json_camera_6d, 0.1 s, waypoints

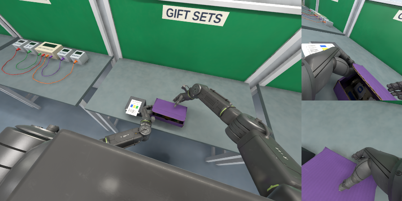R 168 17 767, -63 67 38, 15 -37 91, 81, tips 13 -10 103, 18 86 105, 3 90 105, -11 90 102, -23 88 86. L 11 44 739, 63 -35 69, 72 59 -36, 0, tips 13 -31 105, 18 -44 106, 4 -42 105, -10 -41 102, -23 -40 92. Base. Head 17 57. Camera 744, 0 -54 -84
{"right": {"position": [0.168, 0.017, 0.767], "rotation": [-0.759, -0.637, -0.133, 0.154, -0.374, 0.915], "gripper": 0.081, "thumb": [0.013, -0.010, 0.103], "index": [0.018, 0.086, 0.105], "middle": [0.003, 0.090, 0.105], "ring": [-0.011, 0.090, 0.102], "little": [-0.023, 0.088, 0.086]}, "left": {"position": [0.011, 0.044, 0.739], "rotation": [0.284, -0.723, -0.631, 0.722, 0.594, -0.356], "gripper": 0.000, "thumb": [0.013, -0.031, 0.105], "index": [0.018, -0.044, 0.106], "middle": [0.004, -0.042, 0.105], "ring": [-0.010, -0.041, 0.102], "little": [-0.023, -0.040, 0.092]}, "base": [0.000, 0.000, 0.000], "head": [0.297, 1.002]}

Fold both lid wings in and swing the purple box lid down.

{"right": {"position": [0.168, 0.024, 0.766], "rotation": [-0.750, -0.649, -0.126, 0.182, -0.385, 0.905], "gripper": 0.081, "thumb": [0.013, -0.010, 0.104], "index": [0.018, 0.089, 0.104], "middle": [0.003, 0.089, 0.105], "ring": [-0.011, 0.090, 0.102], "little": [-0.023, 0.088, 0.086]}, "left": {"position": [0.012, 0.045, 0.736], "rotation": [0.284, -0.722, -0.631, 0.719, 0.595, -0.358], "gripper": 0.000, "thumb": [0.013, -0.030, 0.105], "index": [0.018, -0.045, 0.106], "middle": [0.004, -0.043, 0.105], "ring": [-0.010, -0.041, 0.102], "little": [-0.023, -0.040, 0.092]}, "base": [0.000, -0.001, 0.001], "head": [0.295, 1.002]}
